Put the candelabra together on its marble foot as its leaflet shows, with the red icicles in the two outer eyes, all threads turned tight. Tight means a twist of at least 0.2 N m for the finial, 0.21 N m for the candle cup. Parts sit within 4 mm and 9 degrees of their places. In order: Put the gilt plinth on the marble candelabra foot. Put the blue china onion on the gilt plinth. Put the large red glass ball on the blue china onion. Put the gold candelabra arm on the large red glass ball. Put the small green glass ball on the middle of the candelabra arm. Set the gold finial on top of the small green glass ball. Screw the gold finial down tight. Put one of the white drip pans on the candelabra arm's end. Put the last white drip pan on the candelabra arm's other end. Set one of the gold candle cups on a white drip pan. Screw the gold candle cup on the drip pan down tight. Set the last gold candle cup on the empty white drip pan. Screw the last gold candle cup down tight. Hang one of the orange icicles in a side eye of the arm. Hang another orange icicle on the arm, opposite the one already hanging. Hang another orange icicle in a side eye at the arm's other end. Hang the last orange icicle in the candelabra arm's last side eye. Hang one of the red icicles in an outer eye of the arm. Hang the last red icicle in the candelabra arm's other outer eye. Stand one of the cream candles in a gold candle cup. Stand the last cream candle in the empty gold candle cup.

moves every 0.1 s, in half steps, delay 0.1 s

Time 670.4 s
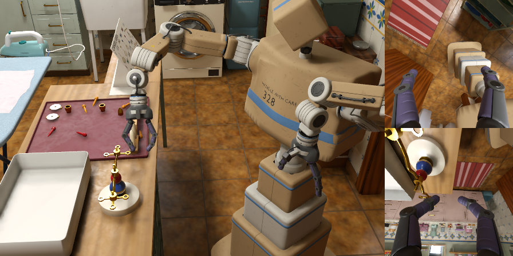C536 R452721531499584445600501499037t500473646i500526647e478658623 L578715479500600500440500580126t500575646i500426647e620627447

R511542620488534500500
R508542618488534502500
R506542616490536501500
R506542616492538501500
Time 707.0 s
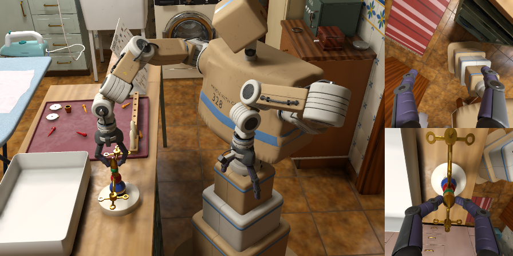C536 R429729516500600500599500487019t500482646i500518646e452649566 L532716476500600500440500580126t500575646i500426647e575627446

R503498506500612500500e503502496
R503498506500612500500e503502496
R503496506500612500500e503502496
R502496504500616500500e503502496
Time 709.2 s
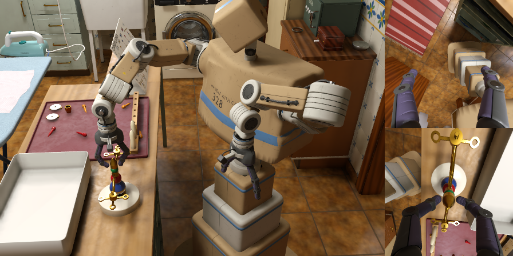C536 R429729516500600500401500484030t500476646i500523646e452651565 L532716477500600500440500580126t500575646i500426647e574627446

R503498506500458500500i500501500
R503496506500414500500
R501496504498394500500
R502498504498392500500e506478503
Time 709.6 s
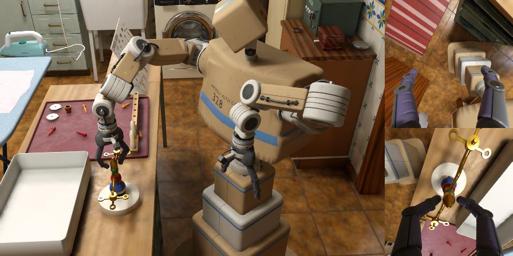C536 R429729516500600500420500440031t500476646i500524646e452649566 L532716477500600500440500580126t500575646i500426647e574627446

R502498504500390500500
R503498506500392500500e506492497
R502496504500392498500
R501498504500392500500e501504496
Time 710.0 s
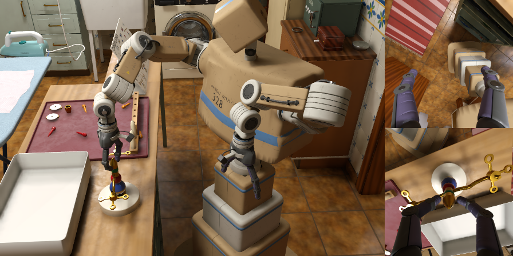C536 R429729516500600500485500401031t500476646i500524646e453645567 L532716477500600500440500580126t500575646i500426647e575627446

R501498504500390500500e501508496
R502498504500392500500e499510496
R501498504500390500500
R502498504500392500500e503506494
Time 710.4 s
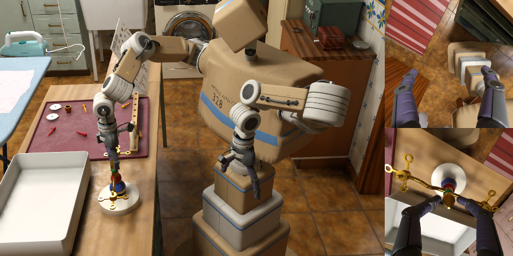C536 R429729516500600500559500419031t500476646i500524646e453645567 L532716477500600500440500580126t500575646i500426647e574627446

R502498504500392500500
R502498504500392500500e503504496
R501496506500390500500e503506494
R501498504500392500500e501510494
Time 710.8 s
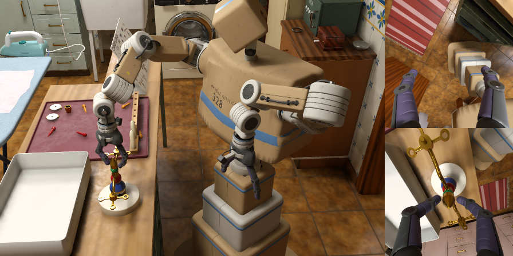C536 R429729516500600500599500485031t500476646i500524646e454646567 L532716477500600500440500580126t500575646i500426647e575627446

R502498504500392500500
R502498504500392500500e503504494
R502496504500392500500e501510494
R501498504500392500500
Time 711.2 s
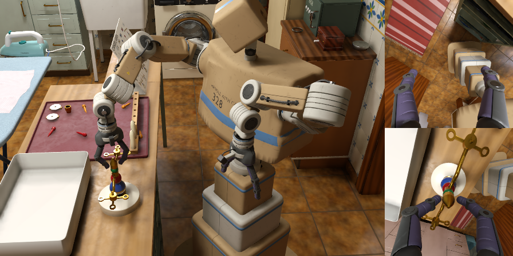C536 R429729516500600500581500558031t500476646i500524646e454646566 L532716477500600500440500580126t500575646i500426647e575627446

R501498504500392500500e503504496
R502498504500390500500e501506496
R502498504500394500500e499510496
R502498504500392500500
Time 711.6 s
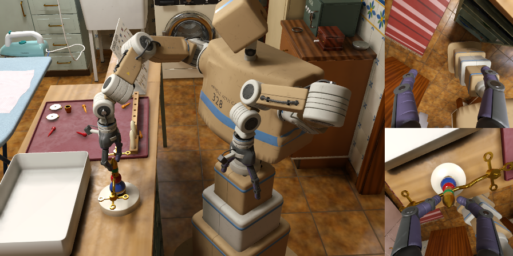C536 R429729516500600501527499596031t500476646i500524646e454646566 L532716477500600500440500580126t500575646i500426647e575627446

R501498504500390500500e502502498
R501496504500392500500e500506498
R501498504500394498500e498508500
R502498504500392498500t500505500i500496500e500504500
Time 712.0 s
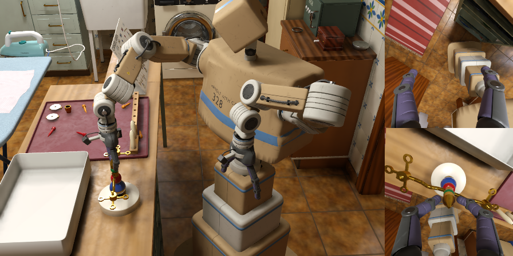C536 R429729516500600501444499583031t500476646i500524646e454646566 L532716477500600500440500580126t500575646i500426647e575627446

R502498504500390500500
R502498504500400500500t500505500i500496500
R502498504500436500500t500505500i500496500
Rt500502500i500496500
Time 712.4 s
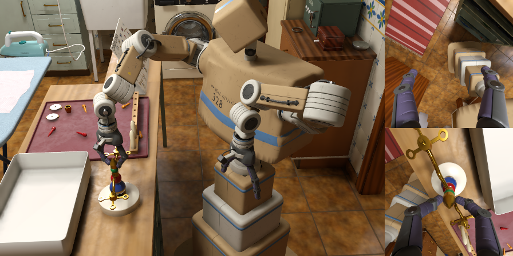C536 R429729516500600501405499532023t500481646i500520646e455644566 L532716477500600500440500580126t500575646i500426647e575627446

R501496504498510500500t500502499i500497499
R501498504498532500500t500505498i500491497
R501498504500564500500t500510496i500486495
R501496504500596500500t500511495i500485494
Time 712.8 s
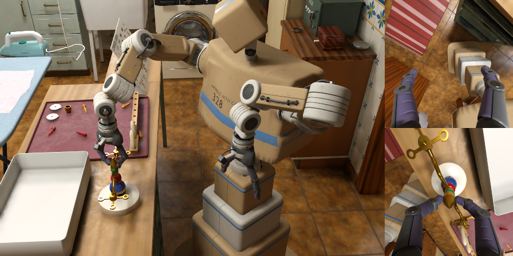C536 R429729516500600500413500549020t500482646i500518646e454644567 L532716477500600500440500580126t500575646i500426647e575627446

R501496504500612500500t500512496i500485495
R501496504500614500500
R502496504500614500500
R502496504500614500500e501512494
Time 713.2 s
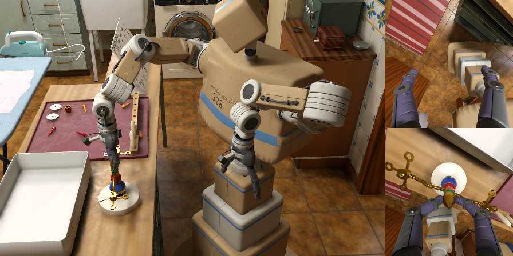C536 R429729516500600500466500594019t500482646i500518646e453648566 L532716477500600500440500580126t500575646i500426647e575627446

R501498506500614500500
R501498506500612502500e505502493
R503496506500614500500e503500496
R503496506500614500500e505496495
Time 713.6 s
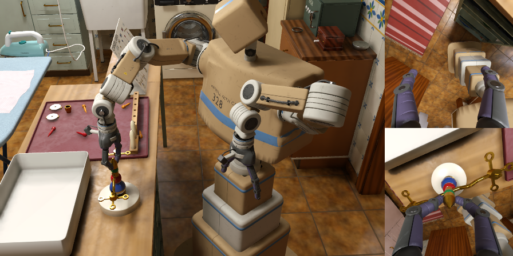C536 R429729516500600500554500584019t500482646i500518646e453649566 L532716476500600500440500580126t500575646i500426647e575627446

R503498506500612500500
R503498506500612500500e503506494
R503498506500614500500e503502496
R503496506500614500500
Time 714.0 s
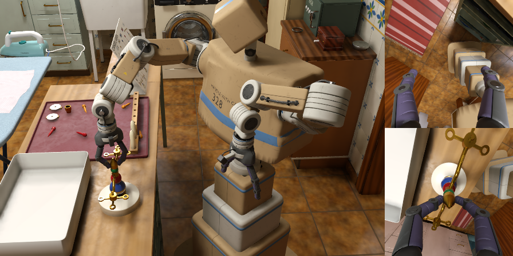C536 R429729516500600500596500529019t500482646i500518646e453649566 L532716477500600500440500580126t500575646i500426647e575627446

R503498506500616500500e501506496
R503498506500612500500e502502498
R503496506500614500500e503500496
R502498504500614500500e503502496
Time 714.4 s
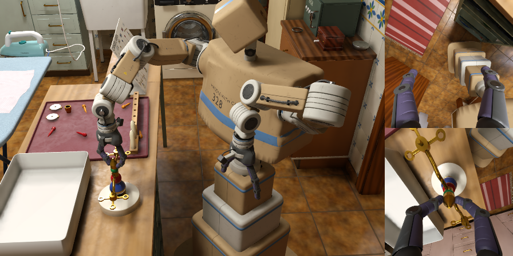C536 R429729516500600500582500442019t500482646i500518646e452649566 L532716477500600500440500580126t500575646i500426647e575627446

R502498504500616500500e502504498
R504496503500614500500e504500498
R502496504500612500500
R502498504500614500500e501506496
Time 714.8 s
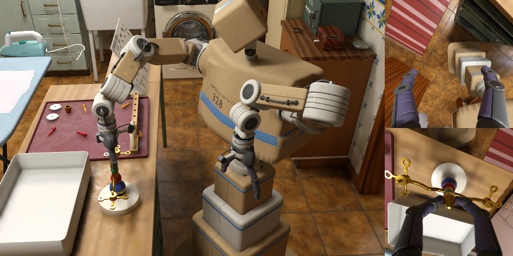C536 R429729516500600500513500401019t500482646i500518646e453649566 L532716477500600500440500580126t500575646i500426647e575627446

R504498503498612500500e500502498
R502496504500612500500e502500500
R502498504500614500500e503504496
R502498504500614500500
